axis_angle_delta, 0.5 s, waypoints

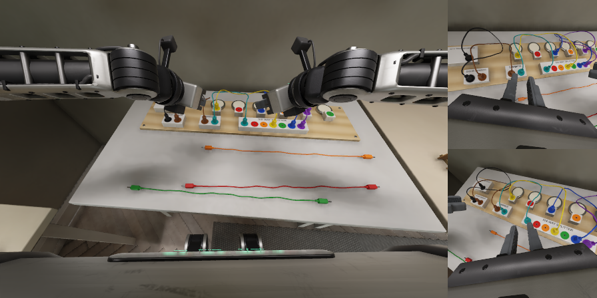R 459 -119 192, 61 36 -70, 50 -87 0, 21. L 474 69 191, 64 -30 -71, -42 -91 0, 21. Base. Head -1 55. Camera 112 -1 464, 57 -1 -82, -1 -100 0

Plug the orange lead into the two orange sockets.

right position: 0.0 -0.1 0.0
left position: 0.0 0.0 0.0
base: 0.0 0.0 -3.6
